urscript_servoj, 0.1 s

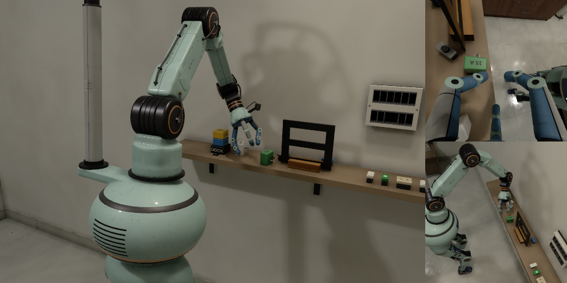R joints -6 34 102 -38 64 -116, 430 -89 86, -24 -57 -79, -86 50 -10, 64, tips 0 -25 147, 22 13 147, -62 35 147. Torso joints 291. Base. Camera -827 -667 533, 82 49 -30, 51 -86 -1
servoj([-0.1073, 0.5974, 1.7755, -0.6623, 1.1163, -2.0270])
rq_move(139)
set_thumb([0.000, -0.025, 0.147])
set_index([0.022, 0.013, 0.147])
set_middle([-0.062, 0.035, 0.147])
set_torso([0.291])
set_base([0.000, 0.000, 0.0000])

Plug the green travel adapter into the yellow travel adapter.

servoj([-0.1562, 0.6234, 1.8158, -0.8088, 1.0919, -2.1141])
set_thumb([0.000, -0.025, 0.146])
set_index([0.022, 0.012, 0.147])
set_middle([-0.062, 0.036, 0.147])
set_base([0.000, 0.000, 0.0002])
